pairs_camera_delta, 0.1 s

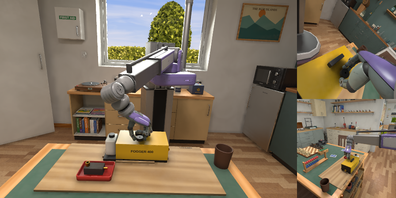R -36 162 665, -5 96 28, 95 -4 30, 27, tips 15 25 122, 24 65 123, 7 67 123, -8 31 79, -18 32 70. Base. Camera 758, 5 -96 -28

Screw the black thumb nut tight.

position x=+0 y=+0 z=+0 rotation rx=-1.8 ry=+26.2 rz=+7.8 grip=-19 thumb thumb_x=+1 thumb_y=+16 thumb_z=-5 index index_x=-1 index_y=-6 index_z=-1 middle middle_x=-1 middle_y=-11 middle_z=-3 ring ring_x=+0 ring_y=-1 ring_z=-4 little little_x=+1 little_y=-1 little_z=-3 | base forward=+0 left=+0 turn_left=+0.0
